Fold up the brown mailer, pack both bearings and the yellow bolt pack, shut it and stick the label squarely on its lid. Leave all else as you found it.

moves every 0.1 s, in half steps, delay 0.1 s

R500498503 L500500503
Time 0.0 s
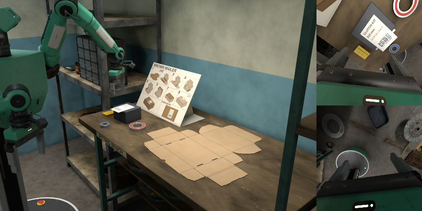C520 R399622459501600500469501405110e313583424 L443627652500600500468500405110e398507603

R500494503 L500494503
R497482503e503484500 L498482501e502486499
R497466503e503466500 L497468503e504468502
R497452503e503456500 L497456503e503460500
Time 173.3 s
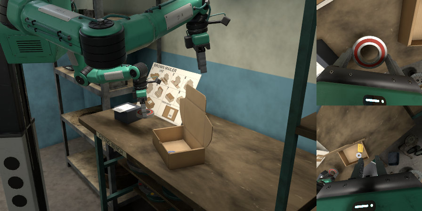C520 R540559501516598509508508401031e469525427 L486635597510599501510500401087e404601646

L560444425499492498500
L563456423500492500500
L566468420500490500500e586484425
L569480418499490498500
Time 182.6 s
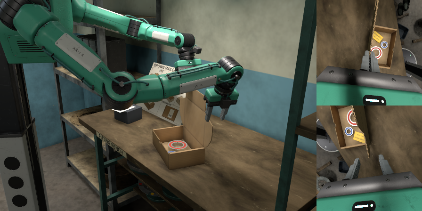C520 R554609512487594532596504529051e472566466 L538596563513591460404501470002e470541656

L496500501506500485500
L493502501509500471500
L492508499514502454500
L492512499519502442500
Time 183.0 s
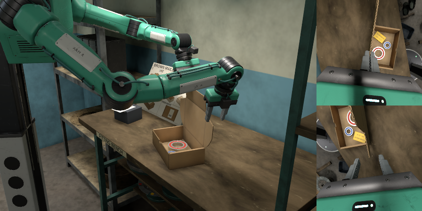C520 R554609512487594532596504529051e472566466 L537596563532588466407522471002e469541659

L492516499521502438500
L494520500519502436500
L497524500519502439500
L499528498519502439500
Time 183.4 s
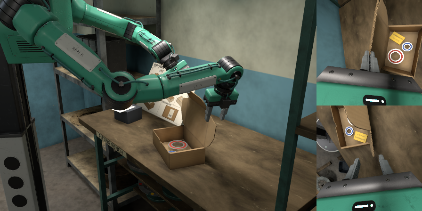C520 R554609512487594532596504529051e472566466 L536599563566572476425561476002e464549660

L502530499519502436500
L502532499519502436500e472564474
L506534500521502438500e476558468
L508536501521500438500e478554461
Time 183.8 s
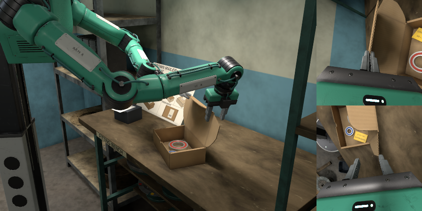C520 R554609513487594532596504529051e472566466 L537605563592535484463592488002e457564656

L510534502519500442500e482548455
L511532504517500449500e490538451
L511528504513500457500e497528453
L508522504513498466500
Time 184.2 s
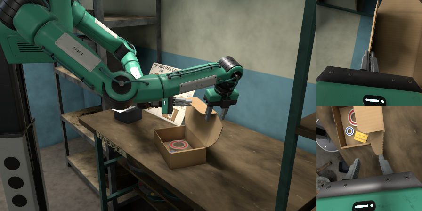C520 R554609512487594532596504529051e472565466 L539612563599495486506600501002e455572646

L504512502507498481500
L498502501502498499500
L487486498492498525500
L475472495488498547500
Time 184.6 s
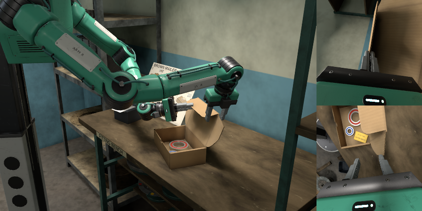C520 R554609512487594532596504529051e472566466 L539613563599490486510599503002e454573646

L468462493482498560500e506466550
L468460493481498564500e516456544
L471464493479500565500e521452537
L476468494481500561528
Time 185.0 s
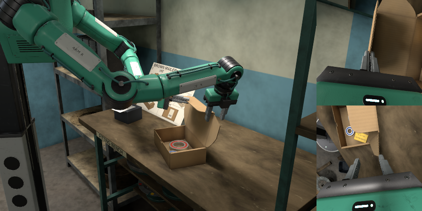C520 R554609512487594532596504529051e472565466 L534605562595529486470595491002e457564656

L483480496487502537500
L493490498496502511500
hold
L496492501
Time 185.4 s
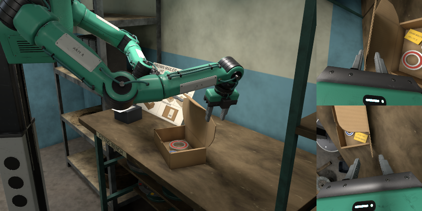C520 R554609513487594532596504529051e472566466 L531603561585549482448584484030e458560658

L477484504498500501500
L460472515496498508500
L466460540492494533500
L481452561485492557520e509426558
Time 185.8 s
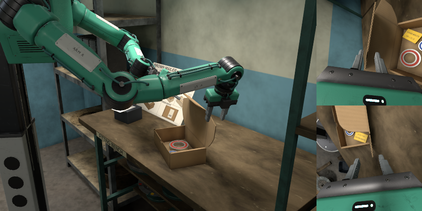C520 R554609512487594532596504529051e472566466 L526599563582554482443581482030e458557664

L503468581483492567500
L523490596483492570500
L530514600481492571500
L525532591480490569500
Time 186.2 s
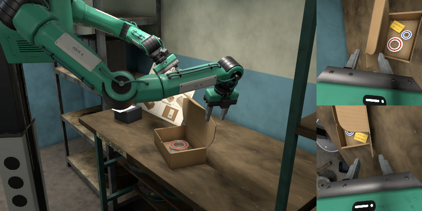C520 R554609513487594532596504529051e472565466 L528594581549584477414542470050e457541676

L513548571480490569500
L499554545482492565500
L489548525487496543500
L489536515494498518500
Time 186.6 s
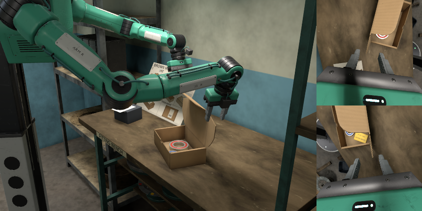C520 R554609513487594532596504529051e472565466 L530605595506594466408492462050e457543675

L491518508500498506500
L494504502
hold
hold
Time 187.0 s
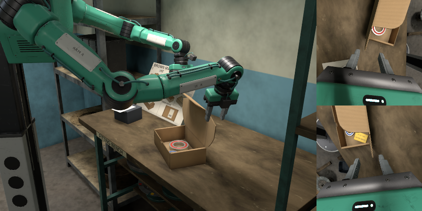C520 R554609513487594532596504529051e472565466 L529609597502594465409487461050e457544675

hold
hold
L499498498
L497498497
hold
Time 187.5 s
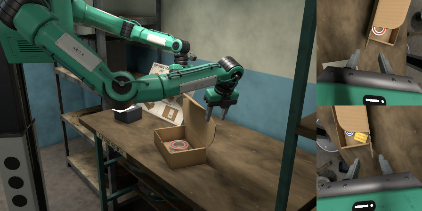C520 R554609513487594532596504529051e472565466 L529609596502594465409487461050e457544674

hold
hold
R499524508500500503500 L501524489500500497500
R501550517498500504500 L504550481503498495500
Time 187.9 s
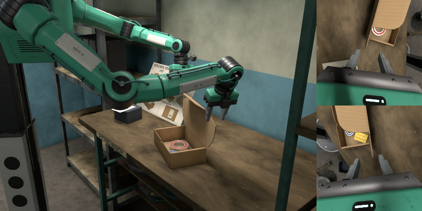C520 R554611513486594532596504529051e472565467 L530611595503594465409488461050e457545673

R501550520498500504500 L503550482503498495500
R500532513498502504460 L504532489502498493460
R498516507500502503460 L499516493500498494460
R496502501498500501460 L497502497500498497462
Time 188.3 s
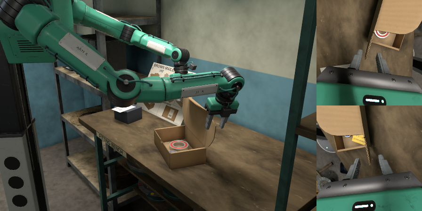C520 R555619516483594531596508528028e473566472 L531619592507594466409492460016e458549670

R497496500500500500472 L497496500
hold
hold
R496498498500502500500 L497496500500498500500
R490498498500514497500 L492496496502488499500
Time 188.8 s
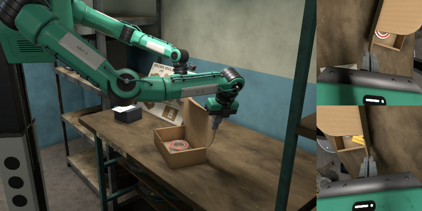C520 R555619517483594530595508529002e474565472 L531619592507594467409492459002e457549670

R482496497499530496500 L485496494503474497500e498496507
R473496496499544496500 L477496488503460497500
R469498497498556494500 L474496485503450497500
R464498501499564493500 L475496479503442497500
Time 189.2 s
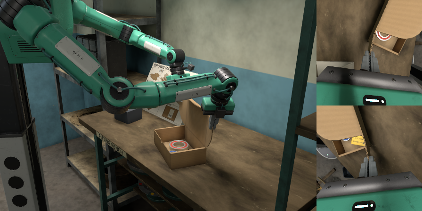C520 R550619516496594533600505497002e464574465 L527619590518594473424496435002e455549673

R464498504499566493500 L475496477503438497500
R465498508500568494500 L477498473502438496500
R466500513500568494500e444548511 L480498473502438496500
R469500516502568493500e446546522 L483500470502438496500
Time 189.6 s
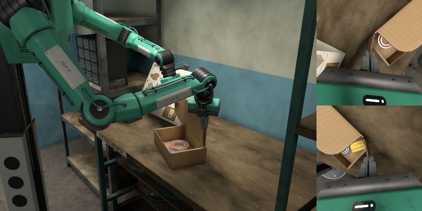C520 R543619517517594529585501448002e450586463 L523619585532594487463500407002e455555669

R471500519502566493500 L485500470500440494500
R476500521503564495500 L488500471499442496500
R477500522503564495500 L492500472499442496500e513530444
R481500521503556495500 L496498474499448496500
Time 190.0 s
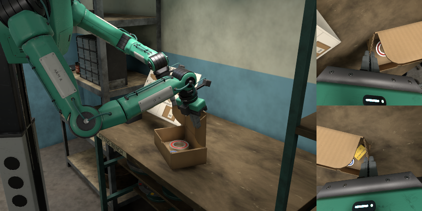C520 R538620520531593519555499417002e439594470 L521620580538593501502501400002e456562659

R484500519505548493500 L496500477500456494500
R485502513505534490500 L493502482501470492500
R482506507506520485500 L486504486501482486500
R476512499509508474500 L475510489503492476500
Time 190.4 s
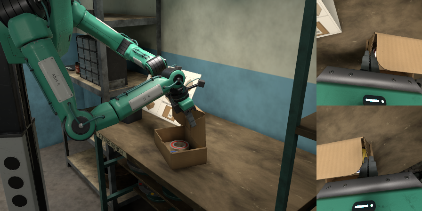C520 R535620523540591511526501403002e432598475 L520621576541590514531500405002e456567652

R469518495510502465500 L467518489508498467500
R465524493510500460500 L467524489510500463500e481524493
R468526493512500458500 L467528489510500460500e481526487
R469528495512498458500 L468530490510500460500e479530484
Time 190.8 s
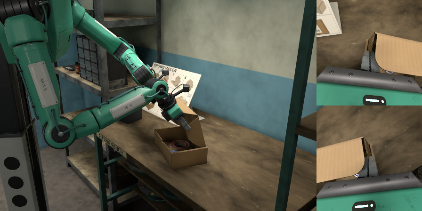C520 R528626522566573517523503403002e411603469 L513626574565573522533498406002e452573650

R472532495510498460500 L471534491510502460500e478532480
R476532497510498460500 L475534492510502463500e479530476
R479532500509498464500 L478534493510502465500
R483528501508500469500 L482530494507502471500
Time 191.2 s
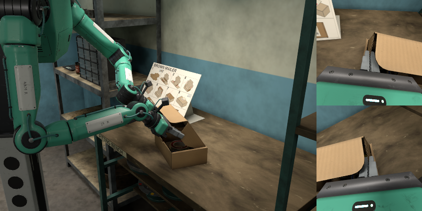C520 R524632520583551522524504403002e392604469 L509632573582551527533497406002e447580645

R486522502507500478500 L488524495505502478518
R493512504502498487500 L492514496502502487500
L494506500
R498500501
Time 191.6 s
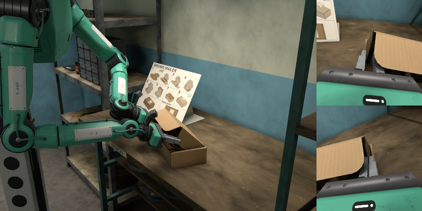C520 R522636520589538524525504403002e386605472 L507636572589537528531496405020e445583642

L493500501
L468496493e496504498
L441492492e489508499
L443488522e483502530
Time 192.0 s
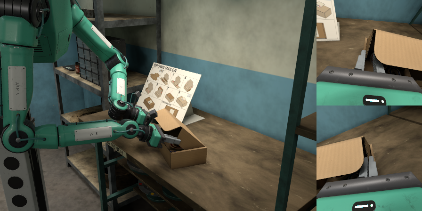C520 R522636520589538525525504403002e386605472 L502636571588538527531496405020e444584642

L461484559501502504500e486486564
L483472564508522519500e505454593
L501458544516542534500e526422601
L512446529519552541500e536402598
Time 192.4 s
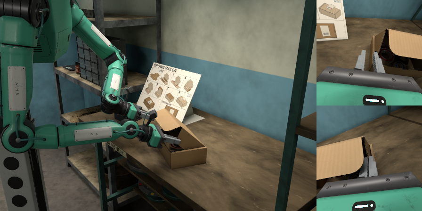C520 R522637520589538525525504403002e386605473 L496631580587546519520503402020e444574660

L514440520522554544500e541390586
L518436503522554544500e547384562
L521440485521554543500e554386533
L524452467521556543500e562394502
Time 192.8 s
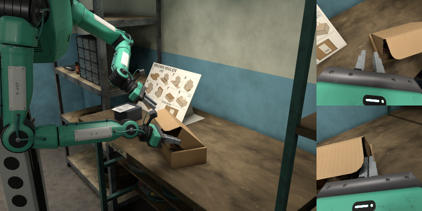C520 R522636520589538524525504403002e386605473 L499619583571571496477518404020e454550673

L524466451520556546540e570402475
L525480440520554546540
L524492435519554544540
L522500434519554544528
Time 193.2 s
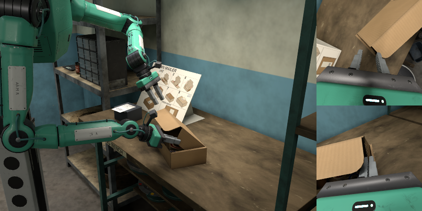C520 R522636520589538524525504403002e386605473 L505613572539591486435516426058e469532664

L521504435521554543500
L518506435521554543500
L517506436519550541500
L514506439512536529500
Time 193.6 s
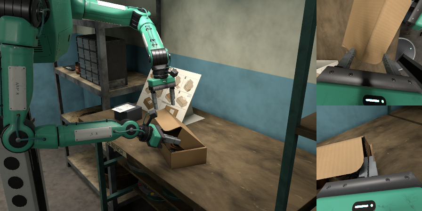C520 R522636520589538524525504403002e386605473 L509615558502600492409499460075e480528640

L512506446506520516500
L509506461
L504504473
L502500487
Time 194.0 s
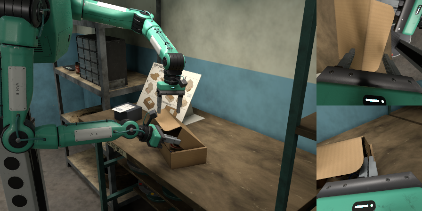C520 R522636520589538525525504403002e386605473 L512617547490599497405489472075e482531628

L500498497
hold
hold
hold
hold
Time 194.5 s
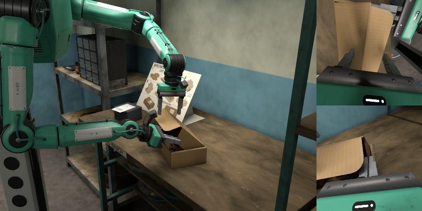C520 R522637520589538525525504403002e386605473 L513617546490599497405490472075e482531627

L498498504
hold
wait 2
L498510501
R500500503498500501518 L500522503
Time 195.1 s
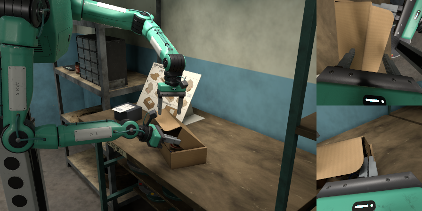C520 R522637520589538525525504403002e386605473 L513617546490599497405490472075e481531627

L500526503
R493498501 L500524503
R467492492 L498516501
R445490478 L498508501
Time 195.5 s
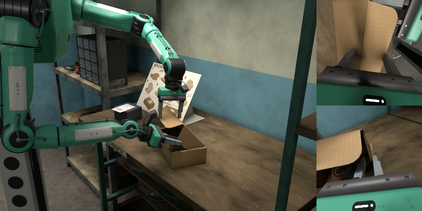C520 R521636520589539524525504403020e383604472 L513622546490599497405490472075e481535626

R463486453 Le502496493
R497484434500496500500
R517490452490476506500e562464372
R520498480476454512500e607440341
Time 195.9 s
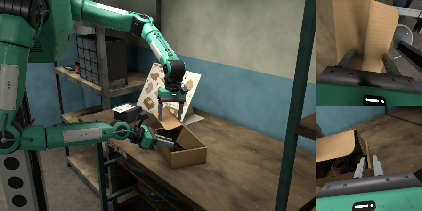C520 R516634510588540527528503404020e384599454 L513623546491600497405490472075e481534626

R519504494470442515520e637416340
R519508497469440516500e655398361
R520508496467438517500e658392395
R520512499464436520500e642410445 L497500503
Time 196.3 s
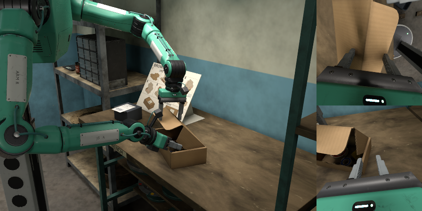C520 R521635508566556549565488425040e414580426 L513623546490599497405490472075e481534626

R516514507464432520500e627436486
R511514519464428520500e619458517
R506514526463426521500
R503514529461424520500
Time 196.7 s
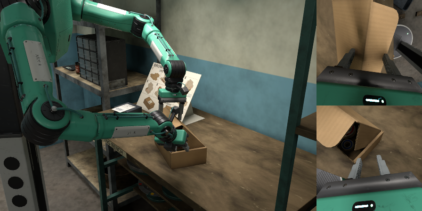C520 R524639510529578556595485471040e439570427 L513623546491600497405490472075e481534626

R502514527461424520500
R500510521467440517500 L500506503
R500506516476460512500 L504514505
R498516507487478506500 L504518505503500495500
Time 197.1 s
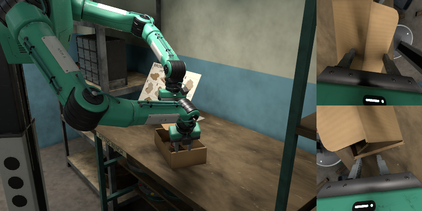C520 R525642515493592540597498522040e457567441 L514624546490599497405490472075e481535625

R497526503 L505518503504500489500
R497522503 L507518502502500487500
L508518504504502489500
L508518506504500492500
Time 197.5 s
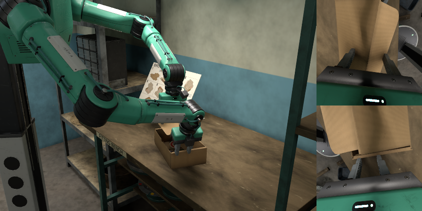C520 R525646516489593536596500528040e458568444 L516628546497600499404497472075e481535624

L509520508502500493500
L509520508500500494500
R498498501 L510520505502500493500
L507522505502500490500
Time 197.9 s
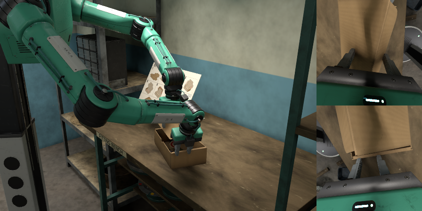C520 R525646516490593536596500528040e458568444 L518632547502600501404502472076e480537622

L505524503502500487500
L503522503504500486500
L500522503506500485500
L497522503504500483500e500502487
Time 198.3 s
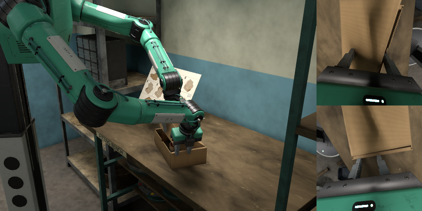C520 R525646516490593536596500528040e458568444 L519637548511599503405512472076e480539621

L493520501503500485512
L483512499502502499500
L473506496497502515531
L471502493494500515500
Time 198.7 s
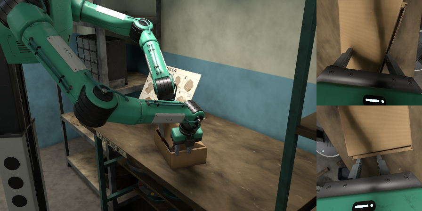C520 R525647516489593536596500528040e458568444 L517640547516599505405517472099e480540620

R497496503 L472502495
R499480498 L476506497500500506500
R501462492 L486512499498500507500
R501466492 L493518501496500508500
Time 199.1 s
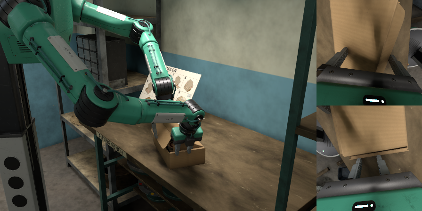C520 R525643515490593536596500528040e458567442 L513641546510599503405511472110e479541620

L496522501498500510500
L498520501498500510500
L498516501496500508500
R498498501 L500510503496500508500
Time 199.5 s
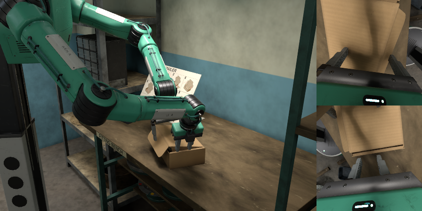C520 R526641515490593536596500528040e458566441 L512645546505600501404505472110e478545620

L498506501498500507500
L498504501500500506500
hold
L498488504
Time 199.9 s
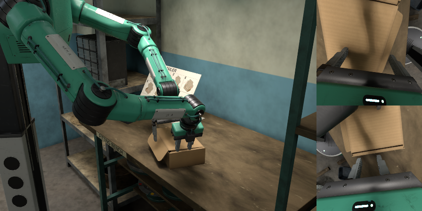C520 R525641514490593536596500528040e458566441 L512646546501600501404502472110e477545619

L500468506e508478509
L502454521498486504500e509472526
L505452546498466504460e506470550
L510462568498446504460
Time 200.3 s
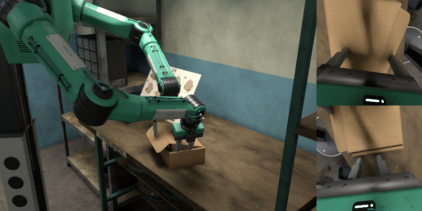C520 R526641514489593536596500528040e458566441 L513639549499600500407499464110e479540626

L515474574498434504460
L516484578498428507460
L518488579498426507465e488496560
L518490579498426507500
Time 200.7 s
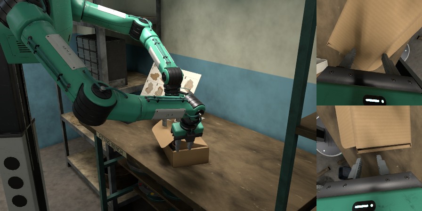C520 R525641515490593536596500528040e458566441 L517633567496600497441495419041e477538641

L516490578500426506500
L514490575500426506500
L513490568497426505500e482498550
L508492553497428505500e485498539
